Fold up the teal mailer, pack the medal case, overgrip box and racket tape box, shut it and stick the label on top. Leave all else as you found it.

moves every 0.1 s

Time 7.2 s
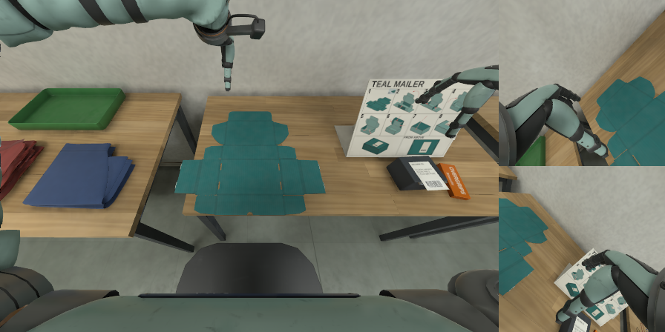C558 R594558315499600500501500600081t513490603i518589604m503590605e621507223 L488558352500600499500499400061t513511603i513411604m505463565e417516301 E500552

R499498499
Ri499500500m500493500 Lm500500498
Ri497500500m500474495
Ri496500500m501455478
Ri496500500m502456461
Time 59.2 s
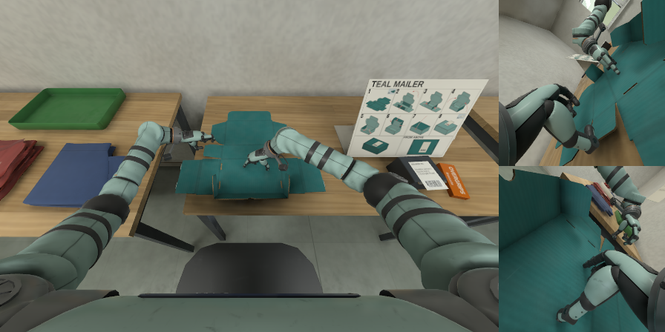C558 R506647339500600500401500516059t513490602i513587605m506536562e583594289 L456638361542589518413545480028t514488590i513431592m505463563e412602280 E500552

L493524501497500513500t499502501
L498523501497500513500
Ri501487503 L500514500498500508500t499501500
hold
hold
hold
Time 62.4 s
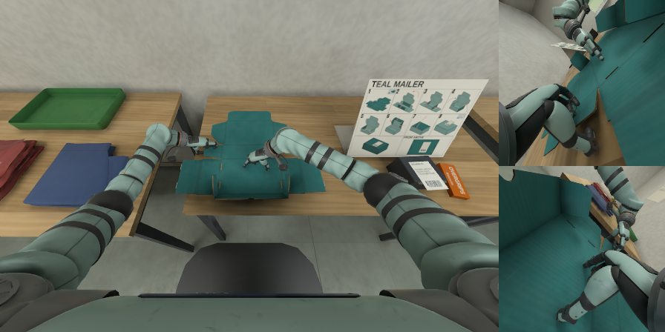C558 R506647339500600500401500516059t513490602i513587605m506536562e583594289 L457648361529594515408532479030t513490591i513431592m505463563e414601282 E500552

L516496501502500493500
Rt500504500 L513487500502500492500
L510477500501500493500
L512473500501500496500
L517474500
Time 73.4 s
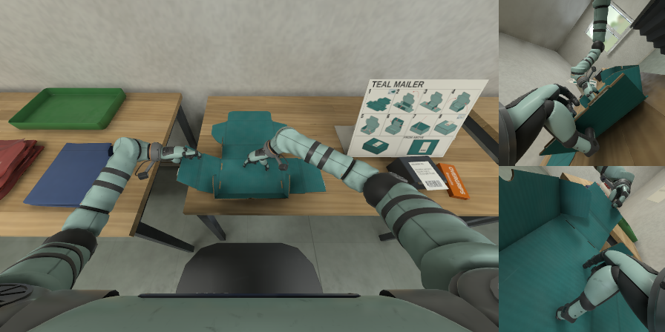C558 R506647339500600500401500516057t514492603i513586604m506536562e583594289 L453626334559580507420560490030t513490591i513431592m505463563e398606260 E500552

Rt501502500 L537472500501500496500t500498499e510505506
L539478500501501497500e513505508
L541484501500500497500m500501500
L536489501500500497500
L502495500500500497500t500499499
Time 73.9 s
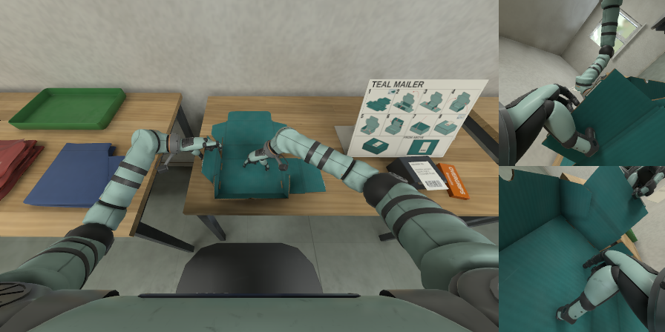C558 R506647339499600500401499516057t514492602i513586604m506536562e583594289 L473616334563577507424564491032t513491591i513431592m505462563e405609264 E500552

L467500499500500497500
L452506499501500497500
L449511499500500497500m500501499
L449511499500500499500
L452509500500500502500t500501500
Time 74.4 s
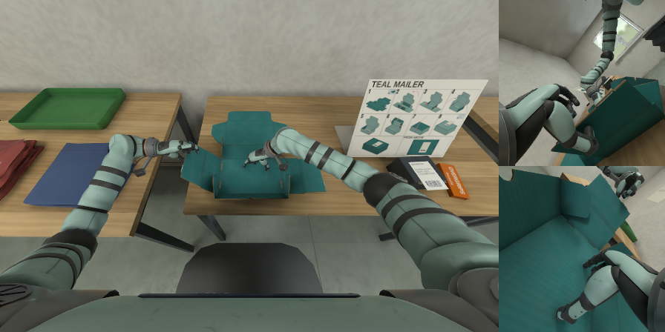C558 R506647339499600500401499516057t514492602i513586604m506536562e583594289 L450619333567574508427567491028t513489590i513431592m505464562e397606259 E500552

L464500500499500508500
L479489501498500513500m500499500
L499482504498500516500
L516482509498500518500
L527492519498500517500
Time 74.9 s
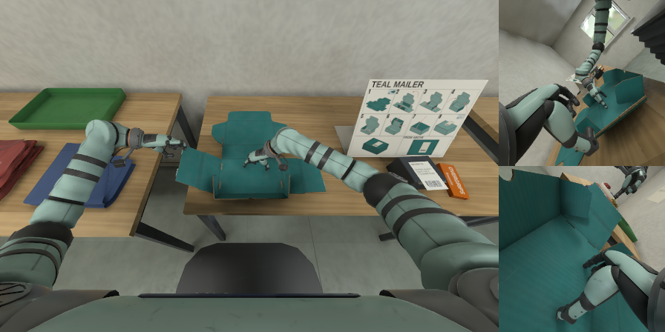C558 R506647339499600500401499516057t514492602i513586604m506536562e583594289 L442615335547588506413548490029t513489591i513431592m505463562e389597263 E500552

L532504529498500516500
L535510535498501516500
L536512536498501516500
L536513536499500515500
L537513536499500515500
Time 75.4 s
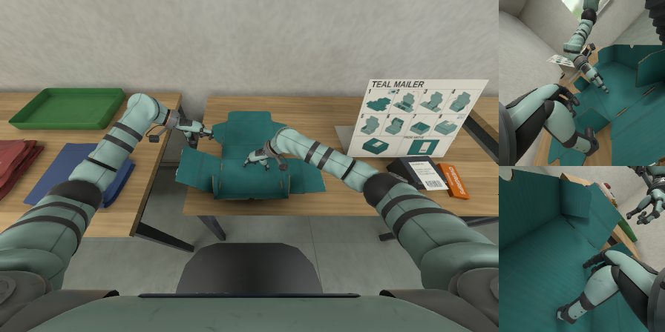C558 R506647339499600500401499516057t515492602i513586604m506536562e583594289 L459621353520598501403520490029t513489591i513431592m505463562e404590285 E500552

L537513536499500516500
L534513534500500515500
L521507520501500509500
L508502506501500504500
hold
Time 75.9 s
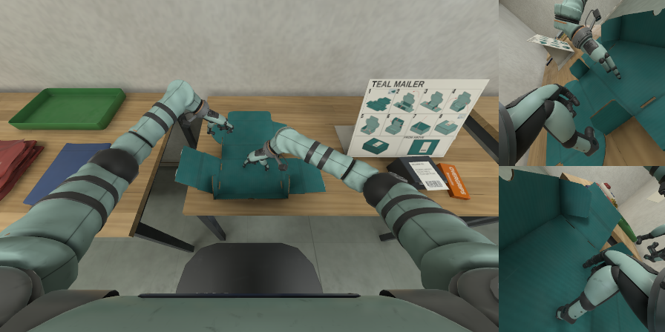C558 R506647339500600500401500516057t515492602i513586604m506536562e582594289 L472626366500600500400500490029t513489591i513431592m505463562e422582299 E500552

L500499500
hold
hold
hold
hold
Rt500502500
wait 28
L500509500t500499500i500502500
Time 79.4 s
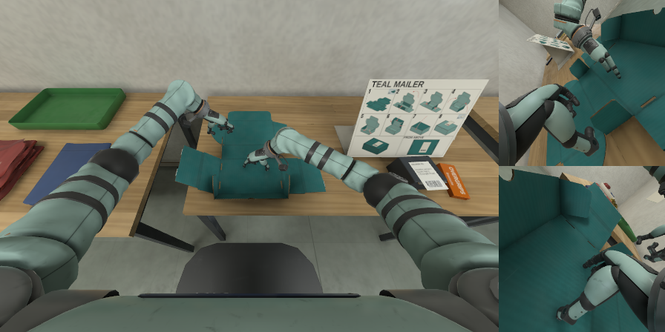C558 R506647339499600500401499516057t514492602i513586604m506536562e583594289 L472626366500600500400500490029t513489591i513431592m505463562e423582299 E500552

L499518500t501495500i501505500
L499521499
L499520499t501495500i501505500
L500512500t500497500i500505500
L500504500i500505500
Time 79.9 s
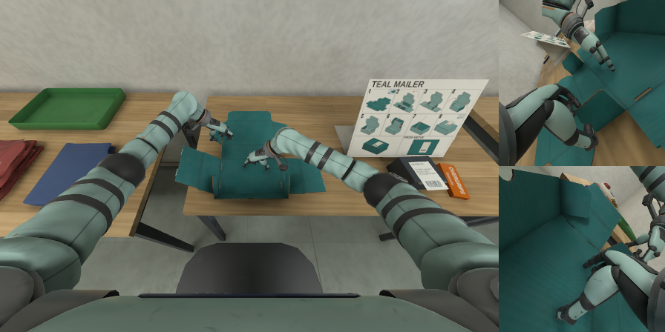C558 R506647339499600500401499516057t514492602i513586604m506536562e583594289 L472636366500600500400500490021t514484591i514438592m505463562e425585298 E500552

Lt500499500i501505500
Lt500498500i501505500
Lt500497500i500505500
Lt500496500i500505500
Lt501496500i501505500
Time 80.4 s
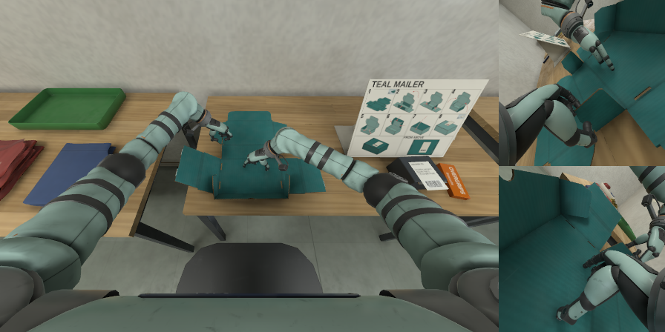C558 R506647339499600500401499516057t514492602i513586604m506536562e583594289 L471636366500600500400500490013t514480591i514445592m505463562e425585298 E500552

Lt501496500i501505500
Lt501496500i501505500
Lt500496500i500505500
Lt500496500i500505500
Rt500503501 Lt500496500i500505500
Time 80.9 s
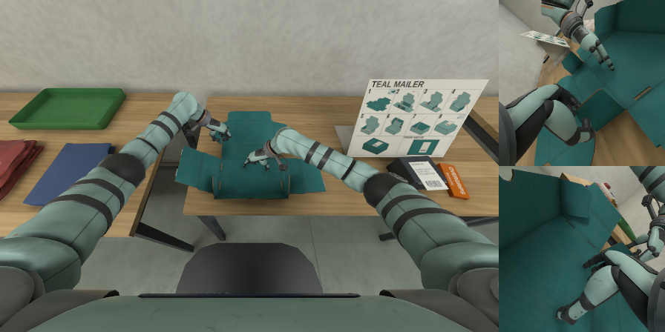C558 R506647339499600500401499516057t514492602i513586604m506536562e583594289 L471636366500600500400500490004t515475591i515452592m505463562e425585298 E500552

Lt500496500i500500499
Lm500500501
Lt500496500i500498500
Rt500502500 L500498498t500495499i500499500
L498493490t500495499
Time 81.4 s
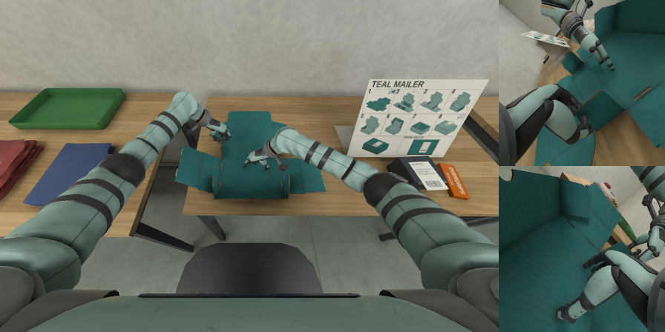C558 R506647339500600500401500516056t514492602i513586604m506536562e583594289 L471636366500600500400500490000t515469591i516452592m505463562e425586298 E500552

L495489480t500495500
L496489474
L499492471t500501500
L501497471499499499500t501495496i501507497m500500499
L503502471499497499500t503488491i503513492m500500497
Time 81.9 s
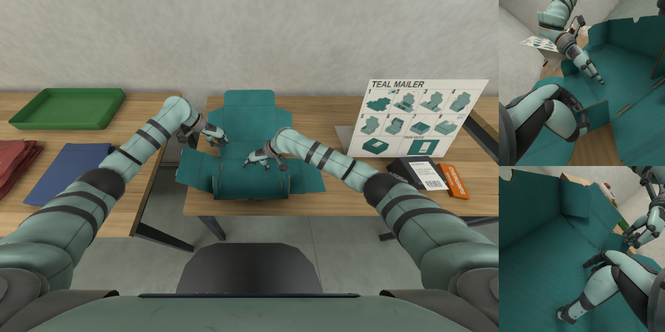C558 R506647339499600500401499516057t514492602i513586604m506536562e583594289 L470631353500600501401500489000t514466590i516453591m505463561e412591290 E500552

L505507471499495500500t503483488i503516489
L507510473499492500500m500500498
L510514475499488500500i504516489m500500498
L512517479499485500500m500500498e498520479
L509516486499488500500m500500498
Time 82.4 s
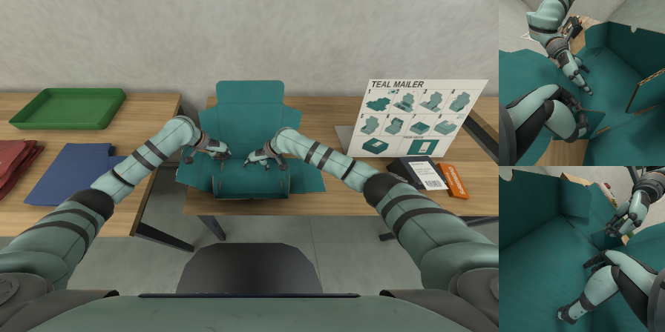C558 R506647339499600500401499516057t514492602i513586604m506536562e583594289 L474635340500600501404500471000t513465590i516454592m506462555e406598280 E500552

L505514493499493499500
L502513498t506483488m500501499
L500512500
L499510502
L498509503
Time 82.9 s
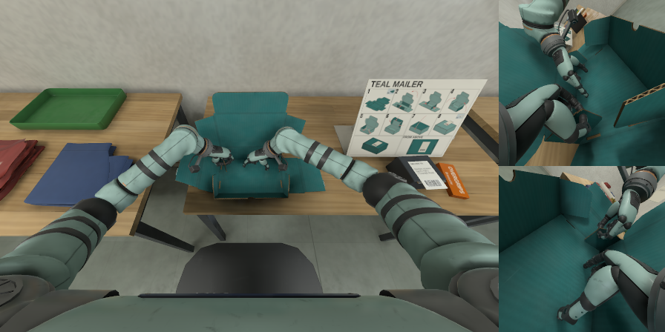C558 R506647340500600500401500516056t513492602i512587604m506536562e582594290 L476638338500600502406501465000t513467590i516455591m506461551e406601277 E500552

Ri502487503
hold
hold
Ri503487503
hold
Rt502501500
hold
hold
hold
hold
hold
Rt502501501i503487503
hold
hold
hold
hold
hold
Rt503501500
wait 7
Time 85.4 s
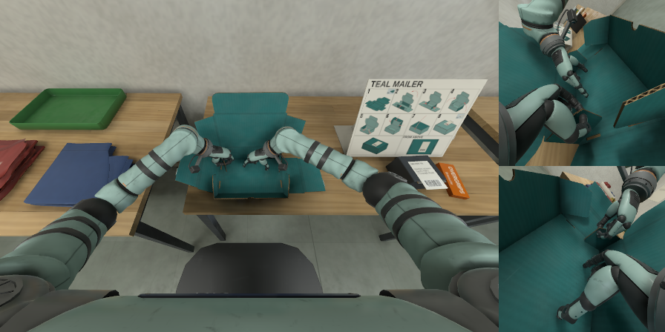C558 R506647340500600500401500516056t514493602i513587604m506536562e582594290 L476638338500600502406501465000t513467590i516455591m506461551e406601277 E500552

R505487498496503500500t501503503i501488503
R508465497493507501500t500507499i500486494
R507453497491509503500t497510495i498492488
R507454495491509506500t498507494i499501492
R508465493491509509500t499505493i500501493
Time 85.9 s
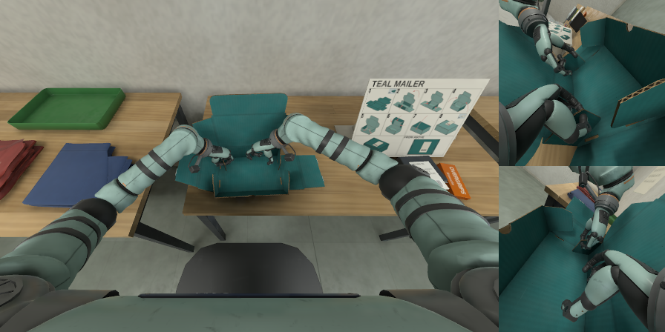C558 R509630337494599489404498528039t513503600i513572597m506536562e590587290 L476639337500600502406500465000t513467590i516455591m506462550e406601276 E500552

R508478493490510511500t500504496i500502500
R507487493490510513500t500511499i501490498m500500499
R507491494491510514500t500501498i500499499m499500500
R508494493492510513500t500504500i500496499m500500499
R507496493492509513500t500508498i500493498m500500498
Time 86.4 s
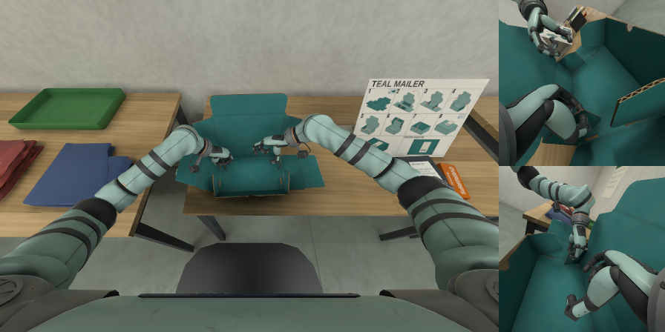C558 R513622333468592477414482547031t513509596i513569595m505536562e599589283 L475639337500600502406500465000t513467591i516455591m506462550e406601276 E500552

R506496493492509514500t500512498i501489497m500500497
R506497492492510514500t500496500i500503500m500500501
R506498492492510514500t500491499i499510501
R507498493492509514500t500490499
R506498493492509513500
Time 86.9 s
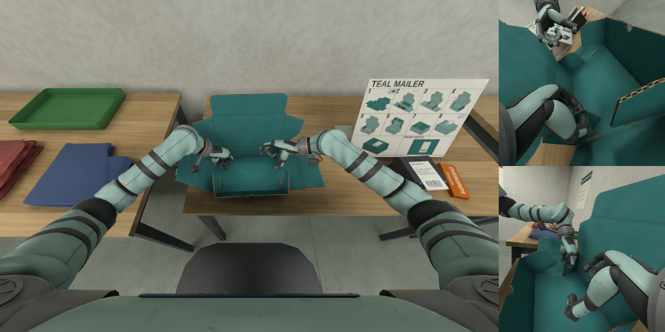C558 R516620329441576472431470565032t513508594i513571595m505536562e604596271 L475639337500600501406500465000t513467591i516455591m506462550e406601276 E500552

R506498492493510513500
R506498492493510514500
R505499492492509514500
R505499492492509514500
R505498492492510514500
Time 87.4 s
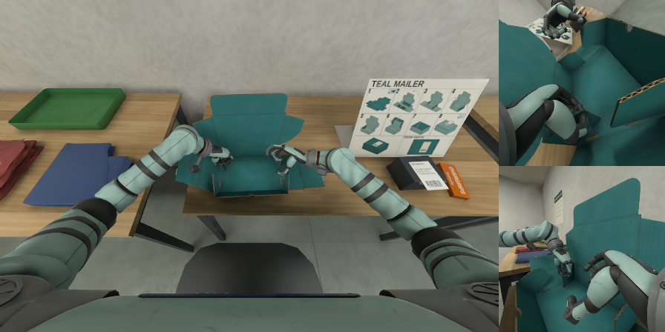C558 R519619325419554476453465581035t513507594i513572594m505536562e605604257 L475639337500600501406500465000t513467591i516455591m506462550e406601276 E500552

R505498491492510513500
R505498491493509513500
R505499492493509514500
R504499492492509514500
R504502491492510514500
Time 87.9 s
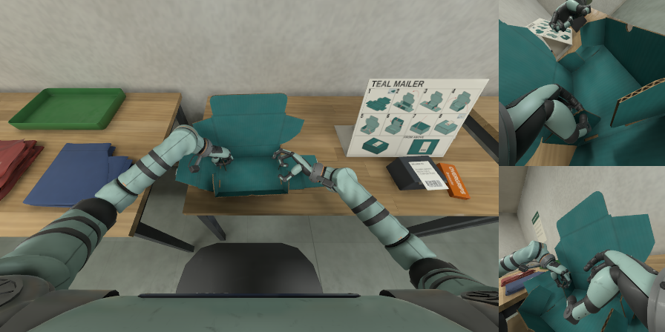C558 R521618321405528486477469592035t513507594i513572594m505536562e602612242 L475639338500600501406500465000t513467591i516455591m506462550e406601276 E500552

R504506492493509513500
R502513495495506508500
R500519500497503504500
R500515509495501501500
R499507517493500499500
